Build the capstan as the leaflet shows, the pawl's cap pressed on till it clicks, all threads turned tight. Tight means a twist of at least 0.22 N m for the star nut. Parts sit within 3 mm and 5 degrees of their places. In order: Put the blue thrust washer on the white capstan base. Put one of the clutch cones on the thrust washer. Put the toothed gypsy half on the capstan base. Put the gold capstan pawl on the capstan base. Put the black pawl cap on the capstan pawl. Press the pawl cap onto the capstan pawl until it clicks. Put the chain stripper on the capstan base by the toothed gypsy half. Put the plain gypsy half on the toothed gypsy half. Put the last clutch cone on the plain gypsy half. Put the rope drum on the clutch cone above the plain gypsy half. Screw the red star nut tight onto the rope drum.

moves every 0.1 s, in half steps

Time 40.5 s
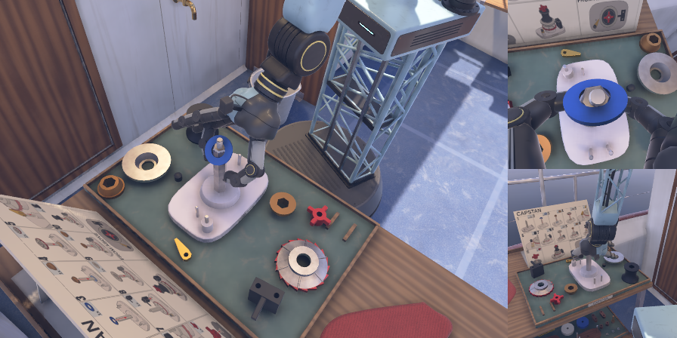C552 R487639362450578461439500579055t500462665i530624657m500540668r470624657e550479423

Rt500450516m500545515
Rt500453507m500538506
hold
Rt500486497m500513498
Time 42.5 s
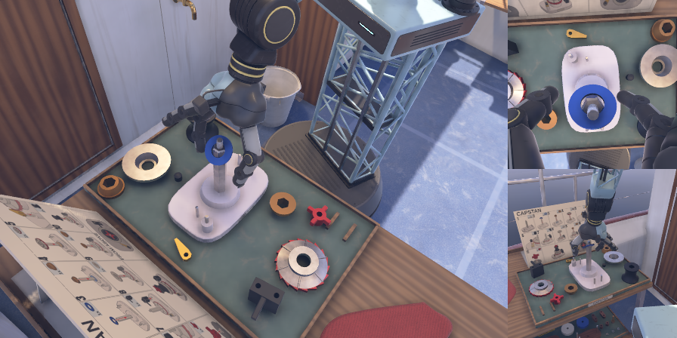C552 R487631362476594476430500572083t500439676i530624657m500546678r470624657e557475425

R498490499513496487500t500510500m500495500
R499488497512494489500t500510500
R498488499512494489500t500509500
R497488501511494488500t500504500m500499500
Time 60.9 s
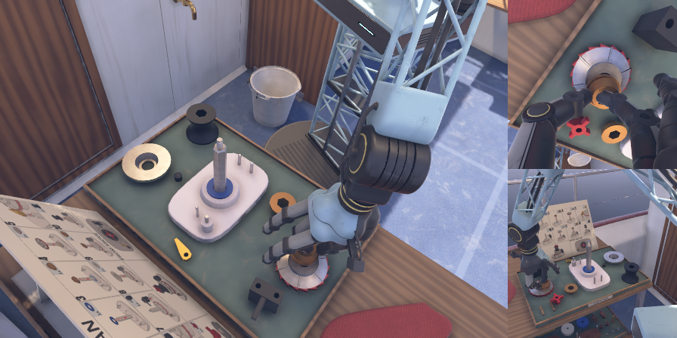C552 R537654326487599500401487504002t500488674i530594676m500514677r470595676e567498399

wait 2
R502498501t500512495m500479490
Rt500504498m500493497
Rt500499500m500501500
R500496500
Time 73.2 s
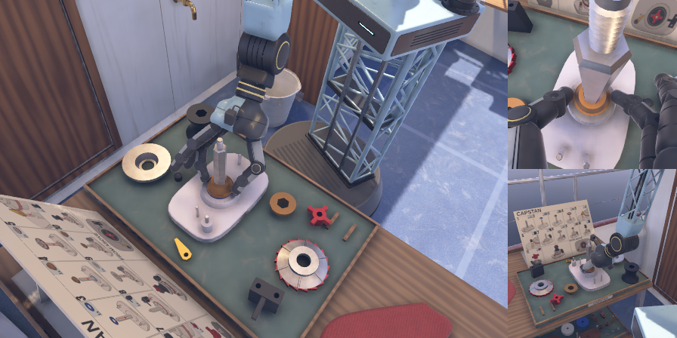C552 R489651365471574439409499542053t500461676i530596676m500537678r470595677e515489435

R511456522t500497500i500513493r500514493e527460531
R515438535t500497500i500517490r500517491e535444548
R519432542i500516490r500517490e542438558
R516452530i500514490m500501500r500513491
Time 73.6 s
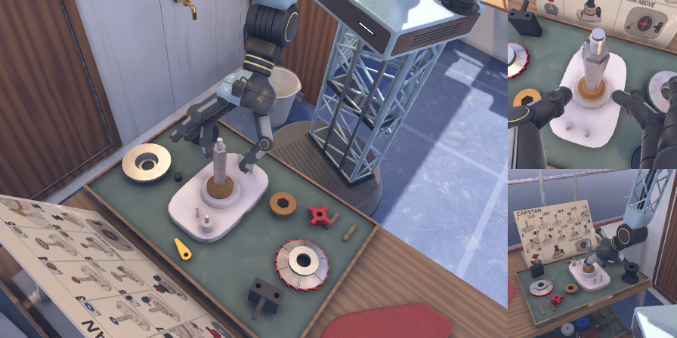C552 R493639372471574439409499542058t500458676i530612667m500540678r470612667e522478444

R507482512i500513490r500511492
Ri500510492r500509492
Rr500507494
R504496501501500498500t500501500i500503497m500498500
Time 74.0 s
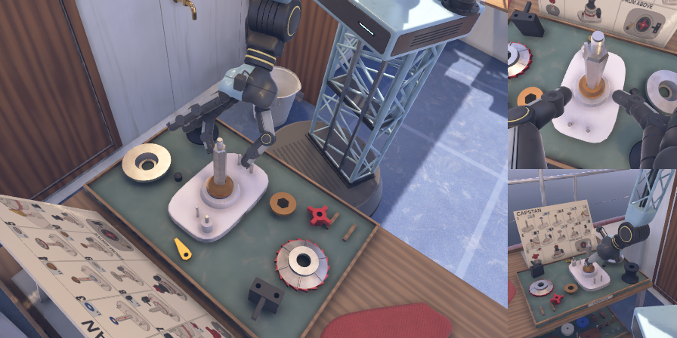C552 R493638373471574439409499542059t500458676i530624658m500540678r470621661e523476446

R523478494507500497500t500505500m500495500
R547458488513498495500i500501499
R567438483524494490500t500505500m500495500
R574432480532492488500t500502500
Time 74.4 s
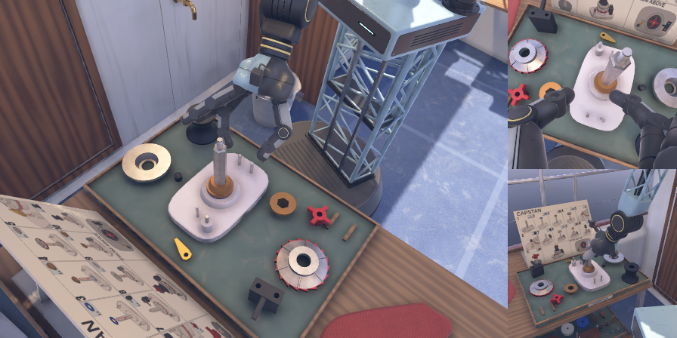C552 R503630370477582448408499540049t500462676i530625657m500535678r470624657e535469449

R567438476533492487500t500507498i500495504m500488497r500498502
R563450475532492488500t500502500i500499500m500499500r500500499
R555460470531492490500i500501499e561486493
R556466454534492489500i500503498r500502498e541500475
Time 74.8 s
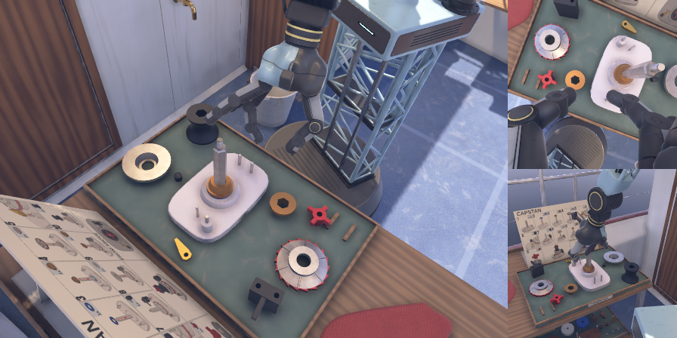C552 R516620365485593466406498535044t500465675i530624657m500532678r470621661e552462451

R555476438537492489500r500503497e522514450
R554492418540490488500r500503497
R544512411537490489500r500505496
R524540415533492491500r500503497e488568387
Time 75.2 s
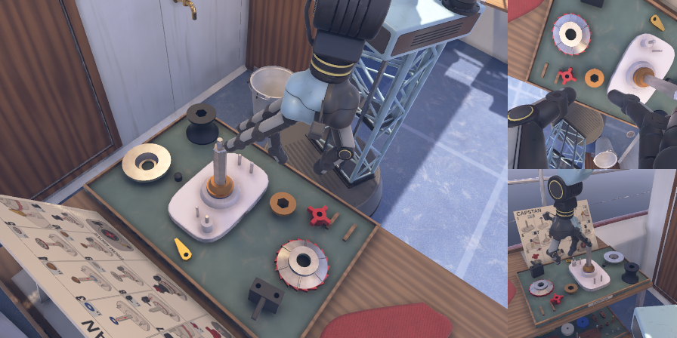C552 R526620350494599491404497529045t500464676i530625657m500533678r470621660e555468437

R507562422526494494500
R497580427515496496500r500505496
R490588430506498499500r500503497
R485590437
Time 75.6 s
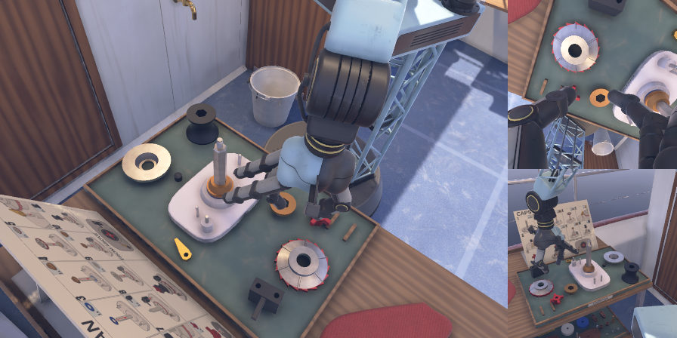C552 R525636335496600502403496526045t500464676i530625657m500533678r470621661e551484416

R486588439r500505496
R489578446r500503497
R491562457
R493534475r500505496
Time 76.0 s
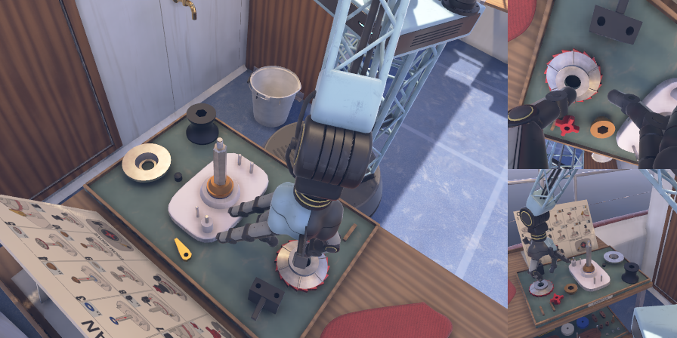C552 R523651325496600502403496526045t500464676i530625657m500533678r470619662e548499403

Rr500503497
hold
R501496503498500499500r500505496
Rr500503497
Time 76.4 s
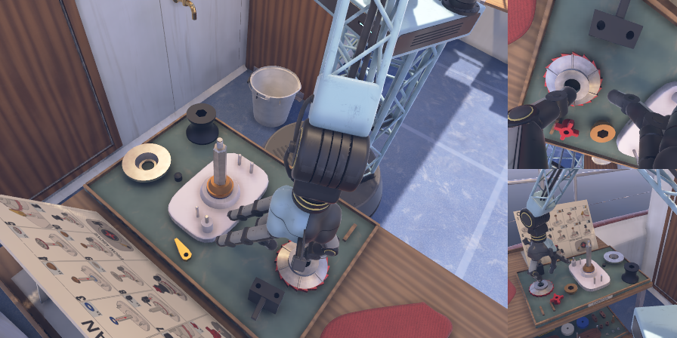C552 R523651325497600501403496526045t500464676i530625657m500533678r470620661e547500402

hold
R500502500r500505496
R501518498r500503497
R501534496
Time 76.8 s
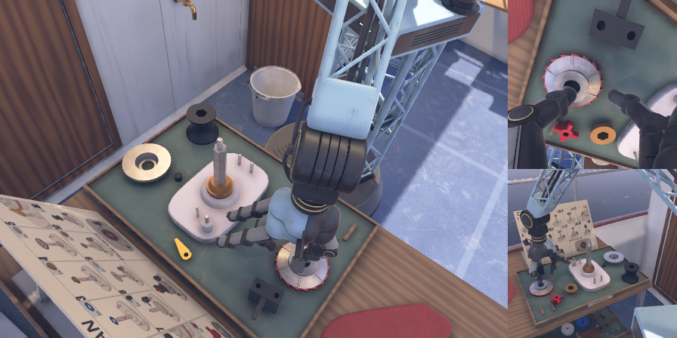C552 R523653325497600501403497526045t500464676i530625657m500533678r470620661e547501402

R499534497r500505496
R498524499r500505496
R498518503
R497518501r500503497
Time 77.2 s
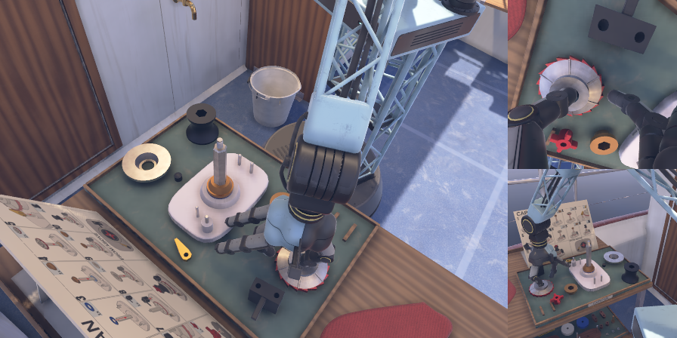C552 R523659324497600501403497526045t500465676i530625657m500533678r470623658e546504399

R496516502
R496512502
R497510501t500498501r500501499
R498508499
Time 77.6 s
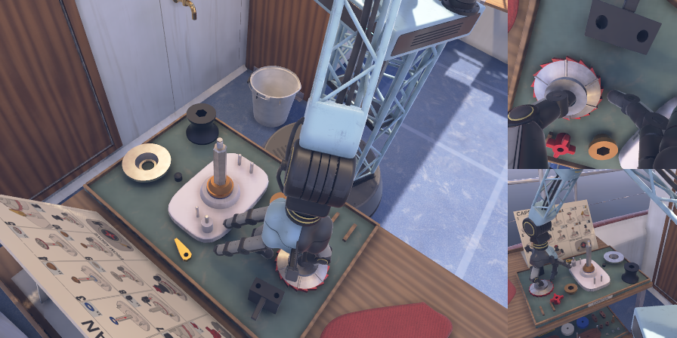C552 R522661325497600501403497525045t500465676i530625657m500533678r470624657e545506398

hold
hold
R501504496t500499500m500497500
Rt500499500m500495500
Rt500499500
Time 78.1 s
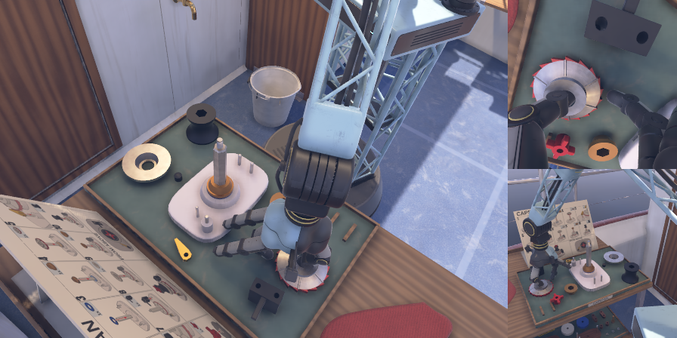C552 R522661324497600501403497525043t500465676i530625657m500531678r470624657e545506398

Rt500499500m500495500
Rt500499500m500495500
Rt500500501m500495500
Rt500500501m500495500
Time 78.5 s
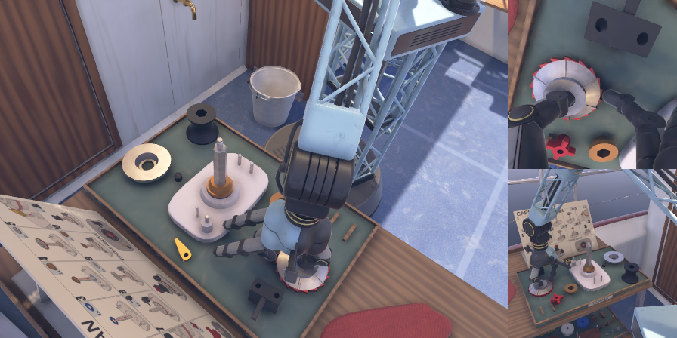C552 R522661324497600501403497526037t500464676i530625657m500525678r470624657e545506398

Rt500501500m500499500
Rt500508498i500498502m500489497r500497502
Rt500516495i500495505m500479491r500493506
Rt500518494i500491508m500475489r500492506
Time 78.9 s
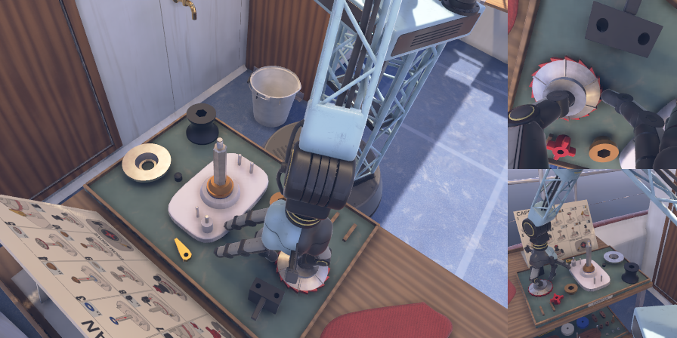C552 R522661324497600501403497526033t500466676i530623659m500523677r470621659e546506398

Rt500512497i500491507m500484495r500492506
Ri500492506m500487496r500492506
Rt500510497i500492506m500488497r500492505
Rt500513496i500492505m500485495r500492505
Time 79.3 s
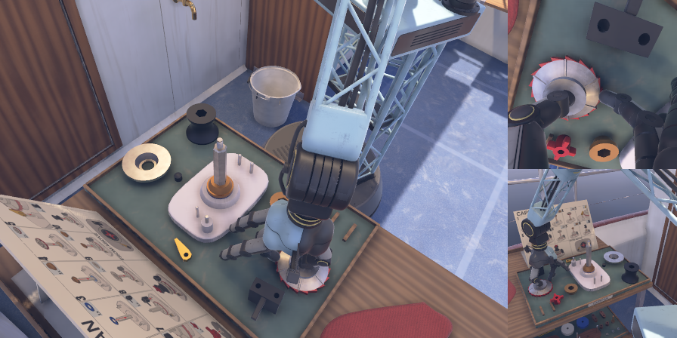C552 R522661324496600501403496526030t500466676i530613667m500520676r470612667e546506397

R499498502t500514496i500492505m500483494r500492505
R499494502t500516496i500496503m500481494r500492504
R499490502i500495503r500493504
R500482500t500517495i500497502m500479492r500493504
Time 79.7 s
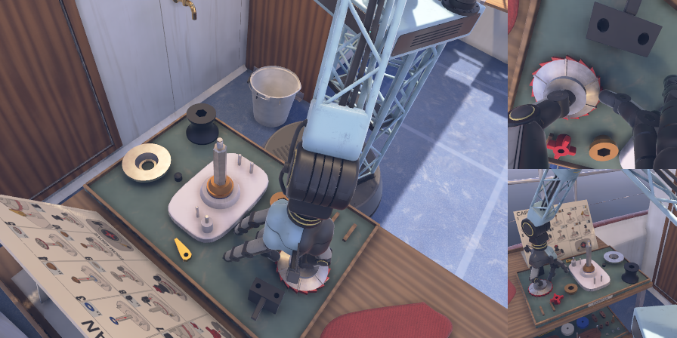C552 R522661324496600501403496526030t500467676i530606672m500520677r470602672e547506398

R498476499t500519494i500501499m500476489
R498466499t500519494i500501499m500472487r500496502
R501458506t500520494m500471487
R509450533t500521494i500497501m500470486
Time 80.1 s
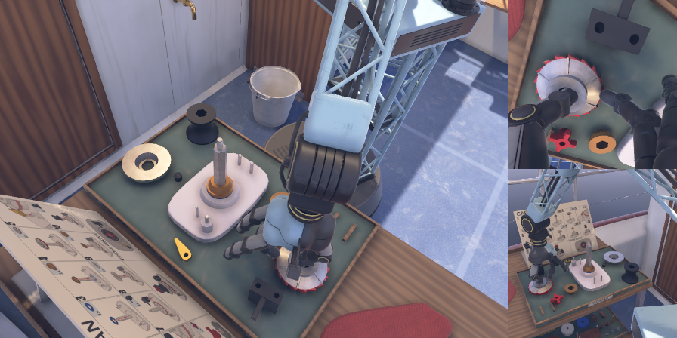C552 R522656324496600501403496526030t500468676i530604672m500521678r470597675e547503400

R519440564t500521493i500496502m500469485r500499501e504436551
R527444591i500495502r500499501e507426563
R531452604i500495502r500498501e511428566
R530462608e515434563
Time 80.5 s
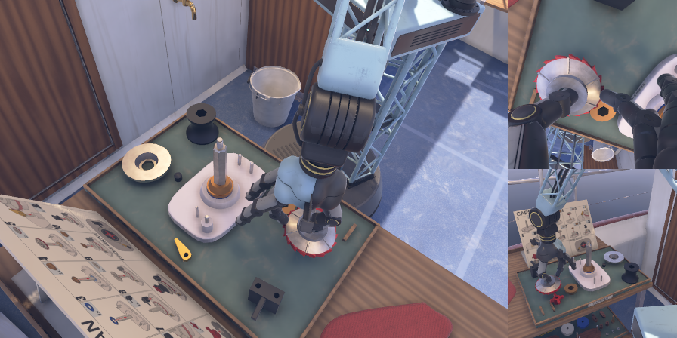C552 R527647340496600501403496526030t500468676i530598675m500521678r470596676e550489411

R530464608501502498500i500496502e514438565
R526466610
R518468612
R501472612
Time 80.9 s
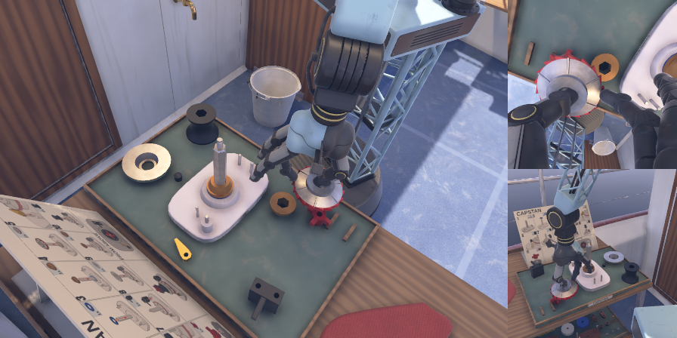C552 R532641363495600501404495527030t500468676i530595676m500521678r470594676e554476424

R485478611501502496500
R463486608
R449490603
R439492599
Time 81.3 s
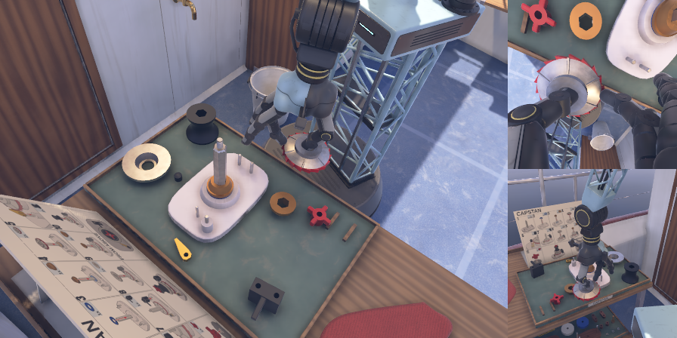C552 R525639385496600500404496528030t500468676i530595676m500521678r470594676e551469437

R436494597501502498500
R425494584
R413494571t500520494m500468484
R401494553499502497500
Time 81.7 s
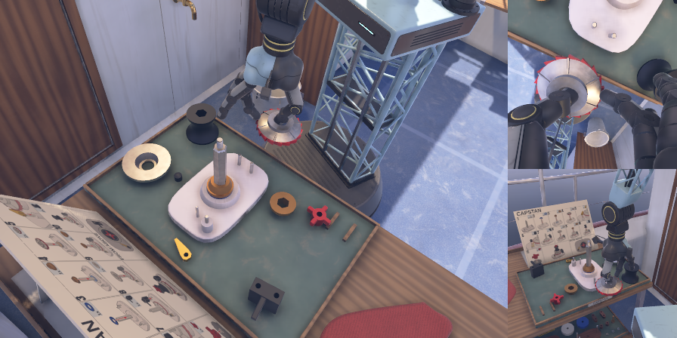C552 R510639402496600501404496528030t500468676i530595677m500521678r470594676e543467446

R394494541
R389494531e435518528
R387494524e434520525
R388494522e438524523
